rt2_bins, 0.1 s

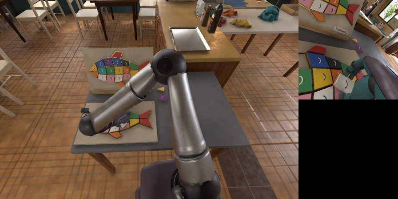R 376 277 67, 11 -9 -99, 75 -64 14, 35, tips 15 20 124, 24 69 125, 6 71 125, -10 42 56, -22 41 51. Base. Head -3 52. Camera 17 151 704, 62 -3 -79, -5 -100 0

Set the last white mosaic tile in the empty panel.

0 127 149 128 127 126 144 202 128 128 128 128 128 128 128 128 128 128 128 128 128 128 128 128 128 128 128 128
